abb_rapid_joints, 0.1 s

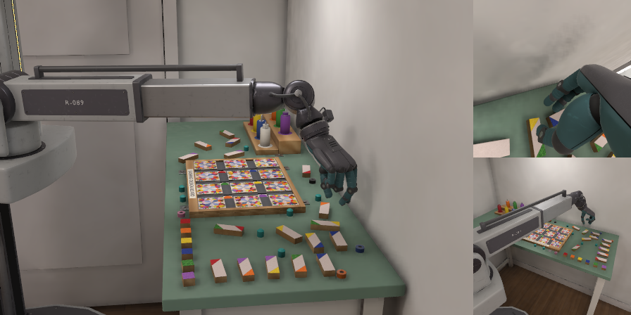R joints 0 92 227 -25 -65 44, 850 -53 78, -1 0 -100, 78 -63 -1, 29, tips 15 26 122, 24 69 123, 6 70 123, -9 32 78, -18 33 70. Torso joints 550. Base. Camera 814 -1173 557, -16 93 -34, 99 17 0
MoveAbsJ [-0.3,92.3,226.6,-24.6,-64.8,44.0], vmax, fine, tool0;
g_MoveTo 28.5;
Set_thumb [15.1,26.1,122.1];
Set_index [23.7,69.4,123.0];
Set_middle [6.1,69.8,122.7];
Set_ring [-8.9,31.7,78.3];
Set_little [-18.4,32.6,70.2];
Set_torso [550.3];
Set_base [0.0,0.0,0.0];

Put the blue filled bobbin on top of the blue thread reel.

MoveAbsJ [3.0,91.6,250.5,-24.7,-63.6,44.3], vmax, fine, tool0;
g_MoveTo 28.6;
Set_thumb [15.3,26.7,122.1];
Set_ring [-9.0,31.6,77.9];
Set_little [-17.9,32.8,70.3];
Set_base [-0.1,0.0,0.0];
